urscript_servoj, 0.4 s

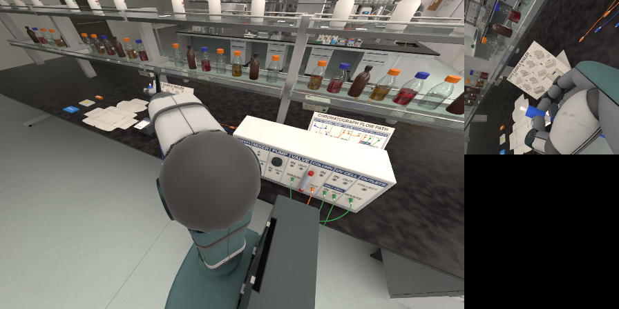R joints 37 -13 122 -3 120, 506 -310 1333, 99 -10 6, -5 -83 -56, 1, tips 18 35 106, 20 57 108, 7 46 63. Torso joints 636. Base. Head -66 46. Camera -25 99 1590, 29 -64 -72, -91 -41 0
servoj([0.6483, -0.2193, 2.1333, -0.0467, 2.1008])
rq_move(252)
set_thumb([0.018, 0.035, 0.106])
set_index([0.020, 0.057, 0.108])
set_middle([0.007, 0.046, 0.063])
set_torso([0.636])
set_base([0.000, 0.000, 0.0000])
set_head([-1.1489, 0.7980])

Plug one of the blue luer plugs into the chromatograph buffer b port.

rq_move(255)
set_thumb([0.020, 0.043, 0.103])
set_index([0.020, 0.049, 0.104])
set_base([-0.110, 0.000, -0.0069])
set_head([-1.1465, 0.7980])
